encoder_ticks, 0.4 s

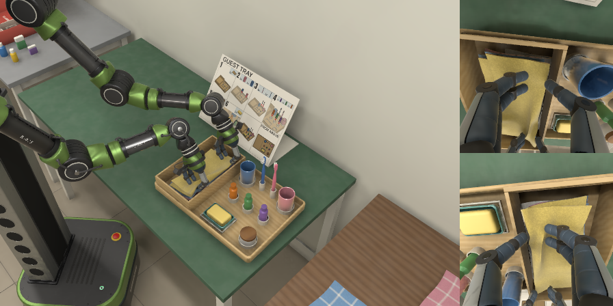R joints -30 22 73 -38 -81 -110, 591 -5 88, 0 0 -100, -78 63 0, 26, tips 0 -22 145, 12 21 147, -12 21 146. L joints -5 30 62 25 -59 139, 697 127 88, 0 0 -100, 78 -63 0, 25, tips 0 22 146, 12 -21 147, -12 -20 147. Torso joints 687. Base. Camera 776 -1022 1312, -4 69 -72, 100 6 0
1707,2302,2883,1619,1128,797,26,0,-22,145,12,21,147,-12,21,146,1991,2384,2754,2330,1376,3635,25,0,22,146,12,-21,147,-12,-20,147,687,0,0,2048

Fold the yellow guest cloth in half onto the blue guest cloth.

1709,2303,2912,1622,1105,777,33,0,-26,145,12,25,147,-12,25,146,1990,2384,2786,2322,1348,3650,34,0,26,145,12,-25,147,-12,-25,147,687,0,0,2048
